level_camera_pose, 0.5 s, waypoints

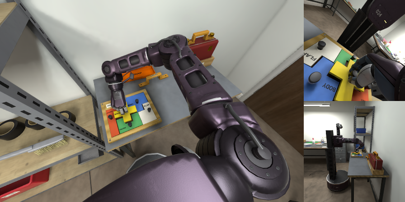R -136 468 261, -1 100 -6, 22 -5 -97, 8, tips 12 29 104, 20 49 105, 4 49 104, -9 36 47, -18 35 43. Base. Head -27 56. Camera 517, 0 83 56, 100 0 0
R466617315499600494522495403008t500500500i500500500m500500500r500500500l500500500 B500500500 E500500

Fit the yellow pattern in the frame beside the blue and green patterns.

R466617315493599490524492403000t500510497i498495499m500493497r500499500l501499501 B500500501
